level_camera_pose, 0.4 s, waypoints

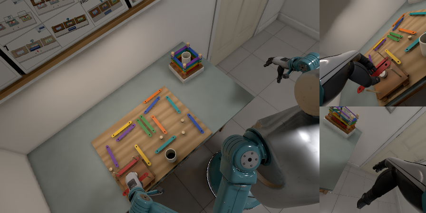R 514 901 611, 0 100 0, -31 0 95, 96, tips 15 -12 123, 21 106 124, 4 106 125. L -213 915 63, -4 100 2, 63 4 -78, 15, tips 15 -31 124, 21 -61 125, 4 -62 125. Base. Camera 1070, -11 89 44, 99 12 0
R628725403500600500469500595096t500500500i500500500m500500500 L447729266496600502563504422015t500500500i500500500m500500500 B500500500

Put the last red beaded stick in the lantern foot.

R628725403500600500468500595096 L447733266493600500562504421001t500496499i500502500m500501499
